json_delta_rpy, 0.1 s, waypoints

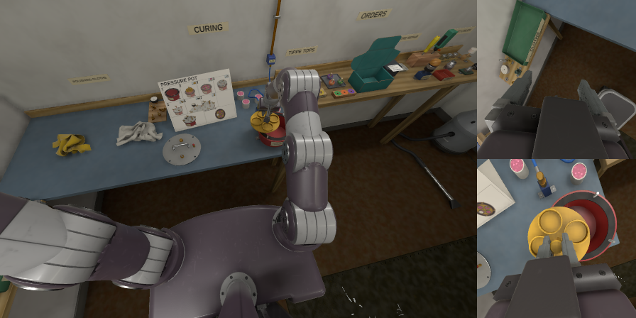R 636 -286 201, 36 -9 -93, -22 -97 0, 23. L 232 561 377, 21 46 -86, 30 -87 -39, 94. Base. Camera 8 -13 882, 49 -10 -87, -20 -98 0

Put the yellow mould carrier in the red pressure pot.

{"right": {"position": {"x": -1.3, "y": 0.0, "z": -8.1}, "rotation": {"roll": -0.1, "pitch": -0.1, "yaw": 0.0}, "grip": 0.00}, "left": {"position": {"x": -0.1, "y": 0.4, "z": -0.2}, "rotation": {"roll": 0.7, "pitch": -0.1, "yaw": 0.3}}, "base": {"forward": -0.2, "left": 0.4, "turn_left": 0.0}}
